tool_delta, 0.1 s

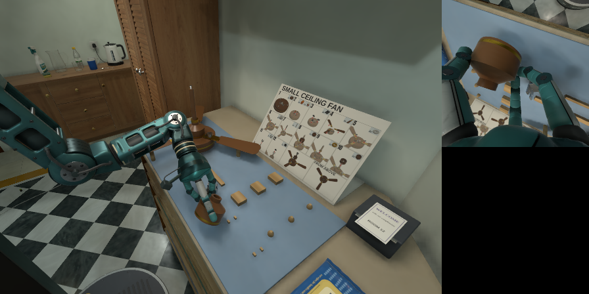R -53 493 420, 29 93 -20, -26 28 92, 55, tips 0 -86 150, 10 6 154, -9 5 154. Base. Camera 566, -1 58 81, 100 2 0

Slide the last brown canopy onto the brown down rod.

R502494502501530471485t500521506i490494494m511494494 B500500500
